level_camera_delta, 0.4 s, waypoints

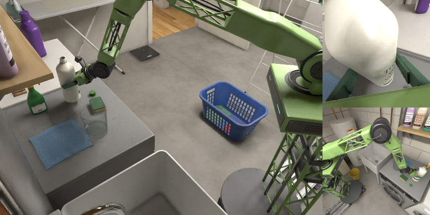R -458 798 1085, -84 51 18, 20 -1 98, 82. Base. Camera 935, 1 66 75, 100 -2 0

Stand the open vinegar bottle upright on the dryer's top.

R500528502499502501495 B500500500
